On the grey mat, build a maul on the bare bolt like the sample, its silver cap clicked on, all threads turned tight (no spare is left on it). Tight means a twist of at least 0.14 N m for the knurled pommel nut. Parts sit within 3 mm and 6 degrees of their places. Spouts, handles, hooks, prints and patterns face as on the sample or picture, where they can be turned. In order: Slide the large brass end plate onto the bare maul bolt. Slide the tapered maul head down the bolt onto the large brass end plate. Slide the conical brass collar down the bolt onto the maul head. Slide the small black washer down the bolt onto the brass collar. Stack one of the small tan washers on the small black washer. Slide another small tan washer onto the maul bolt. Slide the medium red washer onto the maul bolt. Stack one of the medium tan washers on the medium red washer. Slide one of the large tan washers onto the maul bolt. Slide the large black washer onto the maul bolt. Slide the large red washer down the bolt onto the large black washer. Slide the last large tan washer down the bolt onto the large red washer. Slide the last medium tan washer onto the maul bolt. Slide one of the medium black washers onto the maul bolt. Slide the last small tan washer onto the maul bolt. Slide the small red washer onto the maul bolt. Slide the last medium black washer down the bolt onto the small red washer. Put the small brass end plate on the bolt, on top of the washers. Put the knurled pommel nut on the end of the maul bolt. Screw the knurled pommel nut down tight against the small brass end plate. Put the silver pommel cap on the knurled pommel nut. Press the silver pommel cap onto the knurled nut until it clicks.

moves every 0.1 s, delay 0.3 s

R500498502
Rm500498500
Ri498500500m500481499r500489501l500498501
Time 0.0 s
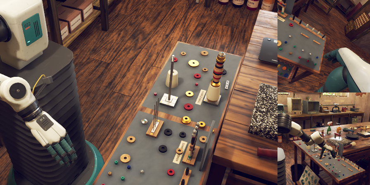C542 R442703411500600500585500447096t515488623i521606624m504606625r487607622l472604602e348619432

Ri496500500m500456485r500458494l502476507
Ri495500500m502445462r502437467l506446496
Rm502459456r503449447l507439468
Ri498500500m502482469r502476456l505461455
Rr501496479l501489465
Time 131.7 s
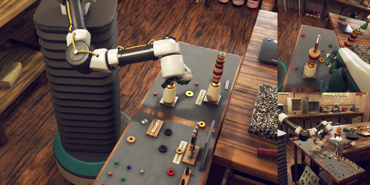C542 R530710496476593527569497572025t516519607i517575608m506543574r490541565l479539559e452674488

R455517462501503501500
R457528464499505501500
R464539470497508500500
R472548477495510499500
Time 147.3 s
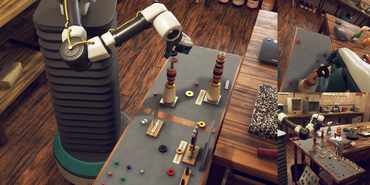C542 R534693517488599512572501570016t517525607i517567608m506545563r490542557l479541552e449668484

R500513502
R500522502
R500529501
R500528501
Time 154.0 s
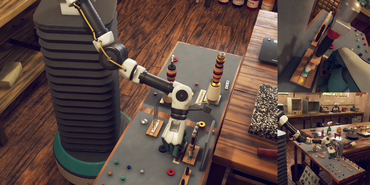C542 R541756450516598492456500410013t517526607i517564608m506544574r490540566l478539560e477696520

R499486501i501496498
R499473502500497500500t500504499i501495498m500500497r500500497l501500497
R499464507501491501500t500502499i500496499m500500497r500500497l500500497
R498461514501483503500t500501499i500497499m500500497r500500497
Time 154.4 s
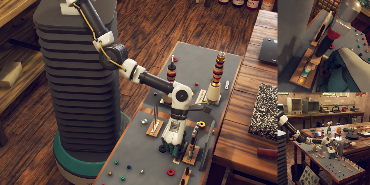C542 R541756450516598492456500410012t517527606i518563608m506544573r490540565l479539559e476696520

R499463520502474505500m500500497r500501498l500501499
R499468524503469505500t500502499i501496499l500501499
R500471525503467505500r499501499
R500474525503466505500i501495498m500500499r499501498l500501499
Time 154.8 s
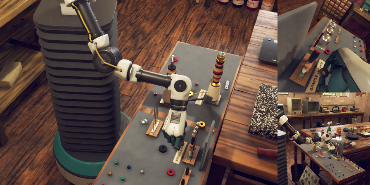C542 R541744453515599495468500405011t517528607i518564608m506544569r490540561l479539555e469698517

R501476526503466504500t500503498m500500498l500501499
R502476526503466504500i501494497m500501498r500501498l500501498
R503477526503466503500m500501498r500501498
R503477527503466503500
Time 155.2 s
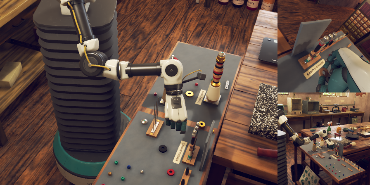C542 R540733462508600504512503401011t517528607i518564608m506544567r490541560l478540554e457699511

R503477527503466503500
R504476527503466502500
R504476527503466502500
R503477527503466502500
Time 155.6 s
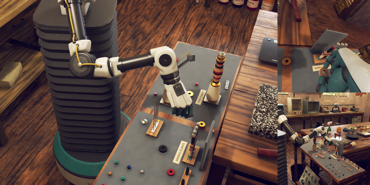C542 R541724473499600509556508418011t518528607i518564608m506545564r490542557l478541552e450694503

R502477527504466501500
R501476527504467500500
R500476527505467499500
R499475528505466499500
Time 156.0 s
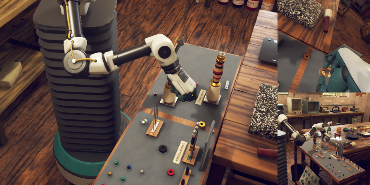C542 R542715484491599510588513454011t518528607i518564608m506545564r490542557l478541552e447686495

R498475527505467498500
R496476527505467497500
R495476527506467496500
R493476526506468496500
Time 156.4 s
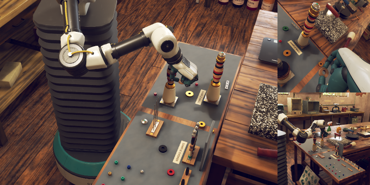C542 R542707493487599510599514494011t518528607i518564608m506545564r490542557l478541552e446676488

R492477525506470496500
R493480521505474496500
R495485515504481496500
R497491509503488497500
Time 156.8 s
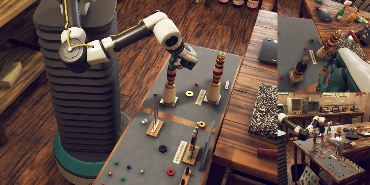C542 R539697506486599510589508545011t518528607i518564608m506545564r490542557l478541552e448670485

R498495505t499501498i500496498
Rt499501499m500499501r500500501l501499501
R500498501m500499502r500499502l501499502
Rt500501499m500499503
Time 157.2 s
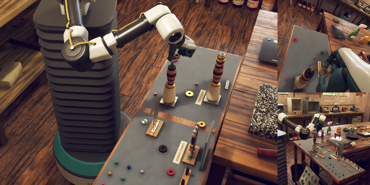C542 R537691512488599512572500569011t518528607i518564608m506545564r490542557l478541552e451668485

Rr500500502
hold
R501499501
R501500502
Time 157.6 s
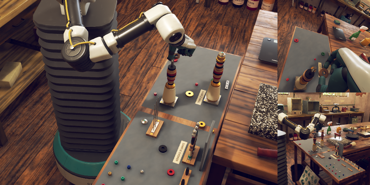C542 R537691512489599512571500570011t517528607i518563608m506544566r490541559l479540554e451668485

hold
hold
R500498501
hold
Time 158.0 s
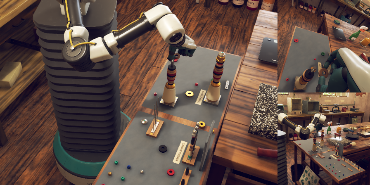C542 R537691512488599512571500570011t517528607i518563608m506544567r490542560l479540554e452669485

R499498502
R496499509
R494499515
R494500516
R495502512
R497505507
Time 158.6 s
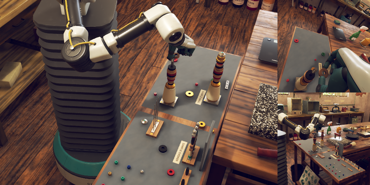C542 R536692514489599512572500570011t517528607i518563608m506544567r490542560l479540554e451668485

R499507503
R500508501
R500510501
R500517502
